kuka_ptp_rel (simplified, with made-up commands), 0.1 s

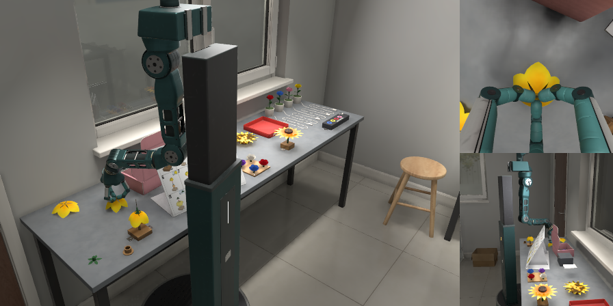R joints -13 -11 94 -27 -52 -135, 366 26 37, 0 0 -100, -93 36 0, 7, tips 0 -11 136, 11 6 136, -10 6 136. Torso joints 790. Base. Camera -724 1050 996, 41 -79 -46, -89 -46 0

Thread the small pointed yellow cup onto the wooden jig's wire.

PTP_REL {A1 0.00, A2 -0.30, A3 1.60, A4 0.45, A5 -1.15, A6 -0.74}
GRIP(0.0)
